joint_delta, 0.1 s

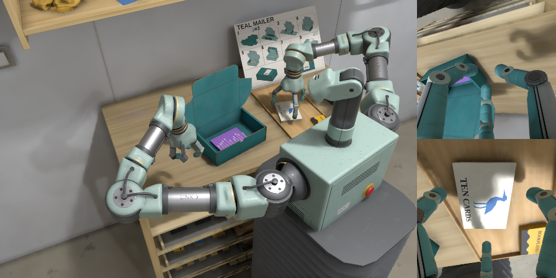R joints 112 52 -118 109 -107 91 -5, 463 -292 52, 0 1 -100, -86 -51 0, 125, tips 0 -71 147, 61 35 146, -60 35 147. L joints 102 65 -76 127 -108 110 121, 390 252 174, 14 -24 -96, 0 97 -24, 31, tips 0 23 147, 20 -12 147, -20 -12 147. Torso joints 308. Base. Camera -399 680 1061, 61 -40 -68, -58 -81 -5

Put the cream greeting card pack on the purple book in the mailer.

R466500495502483465523501t500500500i500500500m500500500 L501500500500500501500499t500501500i500500500m500500500 B500500500
